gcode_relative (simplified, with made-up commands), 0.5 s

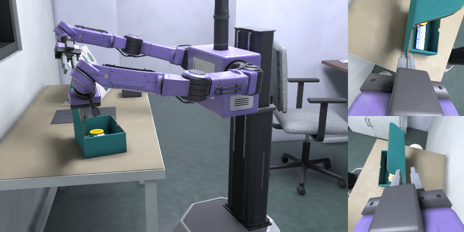R 653 -126 286, 6 77 -63, 98 8 20, 26. L 659 156 182, -2 -61 -79, -100 3 0, 5. Base. Camera 855 1446 585, -36 -88 -31, -92 38 -2

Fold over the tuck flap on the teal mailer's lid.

T1 G91 G1 X-4.9 Y39.0 Z-16.1 A-4.6 B5.2 C-3.5 S56.2
T2 G91 G1 X0.0 Y0.0 Z0.0 A0.0 B0.0 C0.0 S0.0
